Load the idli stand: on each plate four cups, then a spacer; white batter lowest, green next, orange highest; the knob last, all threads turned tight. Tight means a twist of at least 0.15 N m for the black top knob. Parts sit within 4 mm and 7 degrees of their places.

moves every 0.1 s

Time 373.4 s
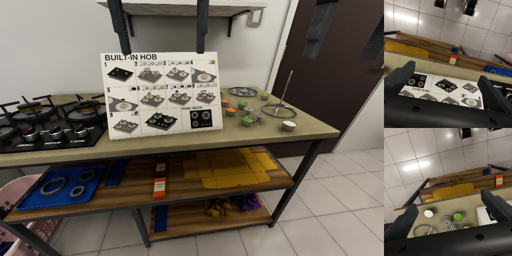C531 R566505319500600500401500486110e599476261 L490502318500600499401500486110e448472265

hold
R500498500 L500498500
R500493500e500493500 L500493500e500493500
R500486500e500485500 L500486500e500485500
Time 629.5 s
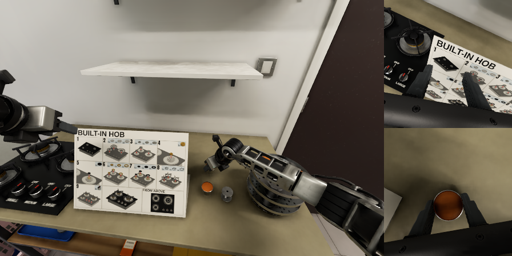C531 R523626370473587542584500555046e585574293 L410553335490571570599500514053e374530240

R503476495500497500500
R506470489500495500500
R510462484500493500500
R512457481500491500500
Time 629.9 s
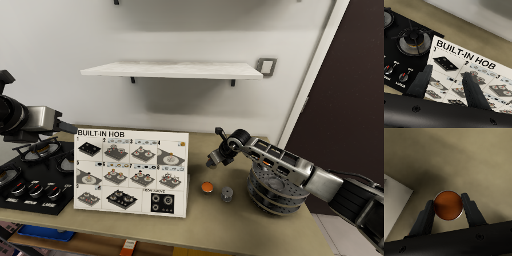C531 R525613366470587540580500560046e592570292 L410553335490571570599500514053e374530240

R516454479499489500500
R519454478499488500500
R526457480500488500500
R533462482500487500500
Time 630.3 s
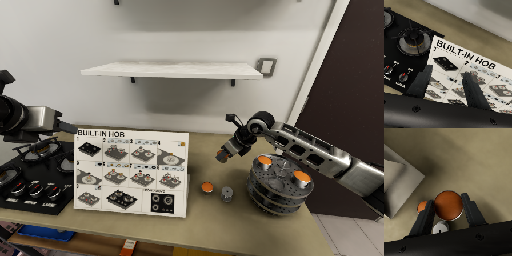C531 R534594357464587535569499573046e604561289 L410553335490571570599500514053e374530240

R541468485499487500500
R547474488499488500500
R551481492500488501500
R553487494500488501500
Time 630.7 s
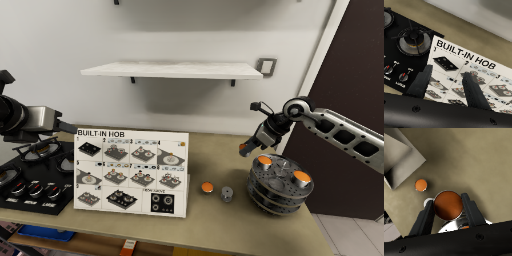C531 R553583352458587527554500584046e615553279 L410553335490571570599500514053e374530240

R553489495500489500500
R553489496500489499500
R549491496500490499500
R544494496500491500500
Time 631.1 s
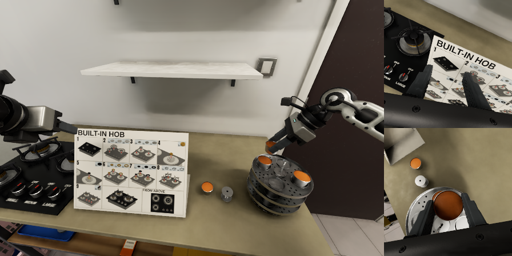C531 R575578350454587520540500592046e621547272 L410553335490571570599500514053e374530240

R535502496500491500500
R527510498500492500500
R517520499500493500500
R510525499500494499500
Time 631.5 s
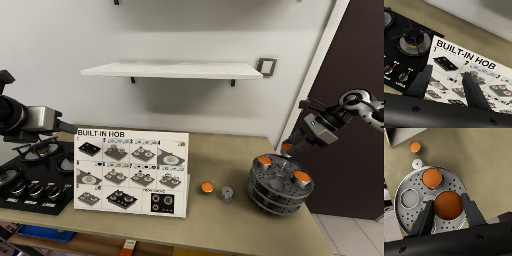C531 R587582349452586515529500596046e622547270 L410553335490571570599500514053e374530240

R504523499500496499500
R501516499500497500500
R500509499
hold
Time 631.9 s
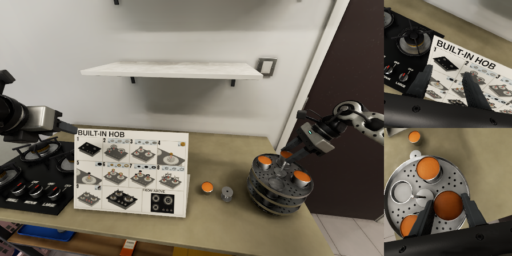C531 R588590348451587512524500597046e622549270 L410553335490571570599500514053e374530240

hold
hold
R499504500
R499508501
R499510501
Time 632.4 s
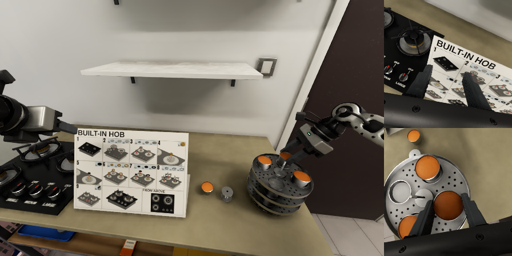C531 R588591349452587512524500597046e622549270 L410553335490571570599500514053e374530240

R500509500
R500506500
R500502500500500500511
hold
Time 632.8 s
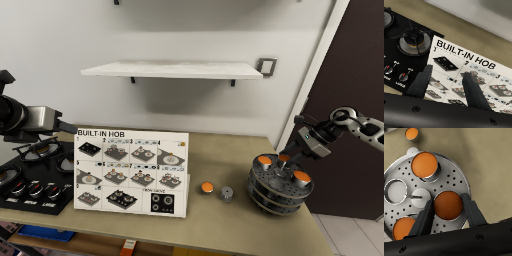C531 R588594349452587512524500597057e622550270 L410553335490571570599500514053e374530240

hold
hold
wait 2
R500491500
R498483501500501500500
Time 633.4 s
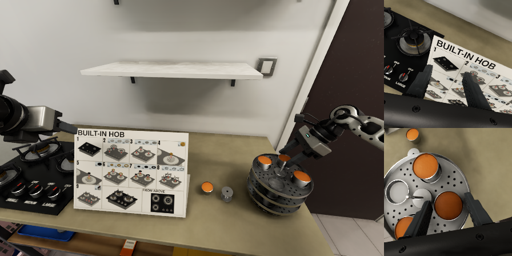C531 R588592349452587512524500597057e622550270 L410553335490571570599500514053e374530240

R491480503500504501500
R481482506501507502507
R469484507502510504500
R459488506502511506500
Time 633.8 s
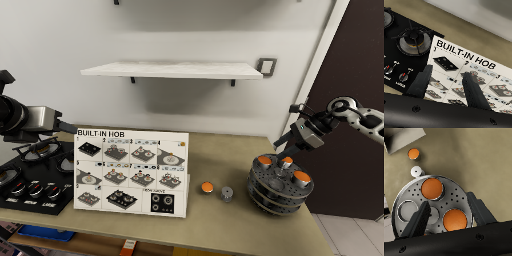C531 R578584351450584519535500593064e622549271 L410553335490571570599500514053e374530240

R454500502502510506500
R451511497503509506500
R451519492503508505500
R453522490502509505500
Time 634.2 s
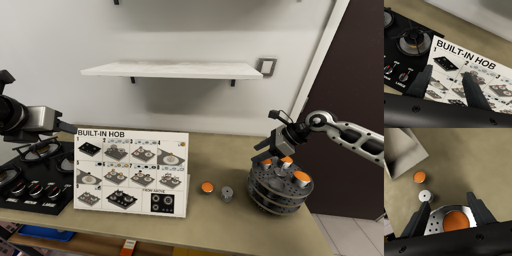C531 R557589349447579529547499588064e621552270 L410553335490571570599500514053e374530240

R455524489502510504500
R456526490502510504500
R456527491502510504500
R456529492502510503500
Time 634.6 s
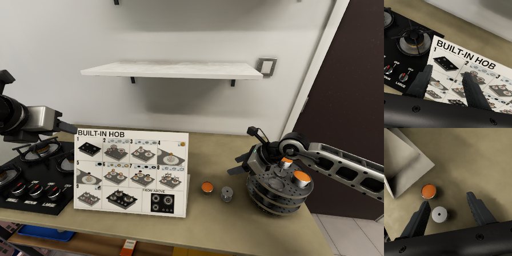C531 R538601345448575539560500580064e618559271 L410553335490571570599500514053e374530240

R457530493502509503500
R459530495503509503500
R464528496503508502500
R469524496502507502500
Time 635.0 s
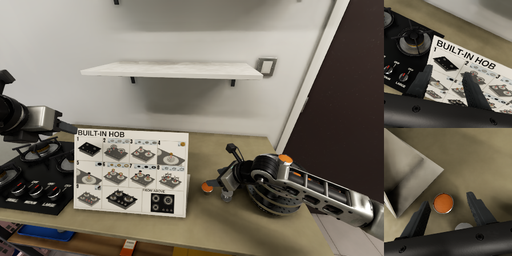C531 R521613343450572548569500572064e608572274 L410553335490571570599500514053e374530240

R478518498501506501500
R486513499501504501500
R493506500
R498502499
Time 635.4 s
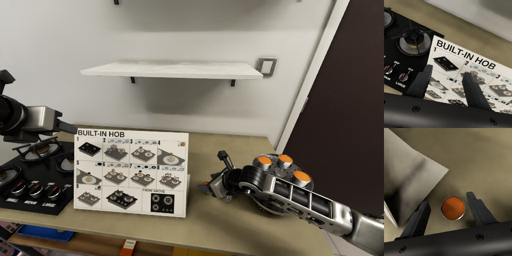C531 R516617342451571551573500569064e602580274 L410553335490571570599500514053e374530240

hold
hold
hold
R501505502
R501511503
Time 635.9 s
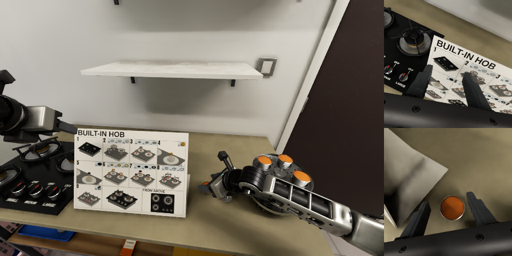C531 R516619343451571551573500569064e602580274 L410553335490571570599500514053e374530240

R501517503
R501518502
R500516501
R500512500
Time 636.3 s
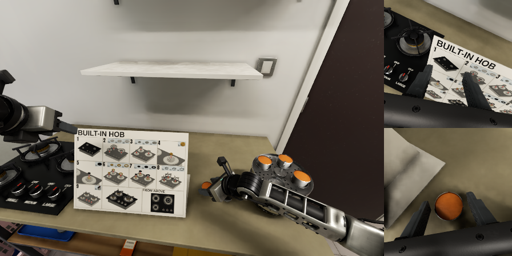C531 R516626344451571551573500569064e601582273 L410553335490571570599500514053e374530240

hold
R500502500
R500500500
hold
R500500500500500500460
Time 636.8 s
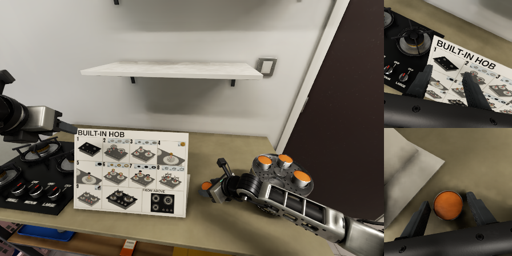C531 R516627343451571551573500569064e601582272 L410553335490571570599500514053e374530240

R500500500500500500460
R500500500500500500460
R500500500500500500490
R500498500500500500490
R500492500500500500490
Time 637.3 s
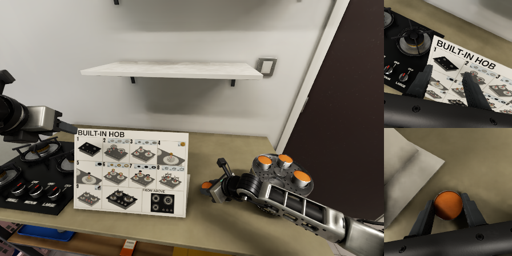C531 R516626343451571551573500569046e601582272 L410553335490571570599500514053e374530240

R501484500
R506478497
R512473494
R518468491
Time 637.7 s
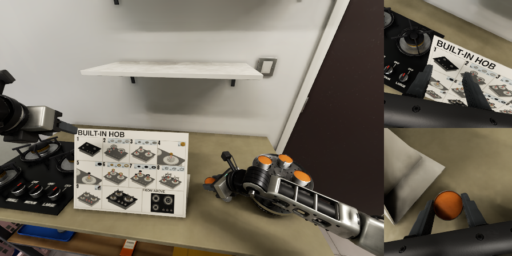C531 R520616342451571551573500569046e604579272 L410553335490571570599500514053e374530240

R524464489500499500500e527471495
R529461488e532463491
R533459487
R535459487500499500500
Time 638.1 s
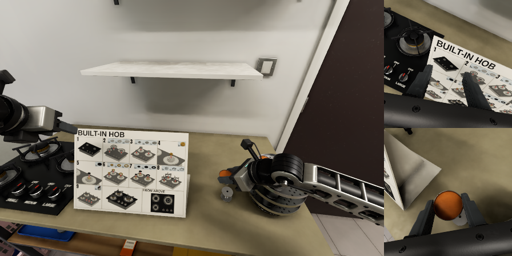C531 R533599336451571551572500569046e617564268 L410553335490571570599500514053e374530240

R537461487
R541467487500499500500
R545476487499498500500
R547487488
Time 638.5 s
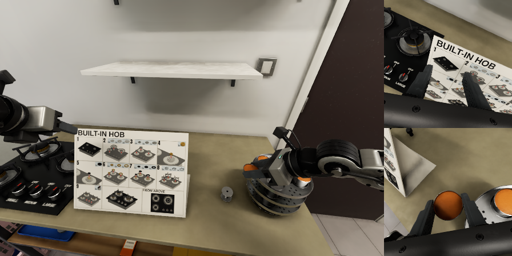C531 R551587331450571549570500571046e629539256 L410553335490571570599500514053e374530240

R547497491500499500500
R541504493
R534506496
R525506497
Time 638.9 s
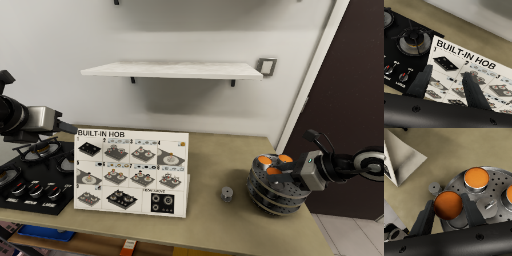C531 R567588328450571549570500571046e629519246 L410553335490571570599500514053e374530240

R517505498
R508503498
hold
hold
hold
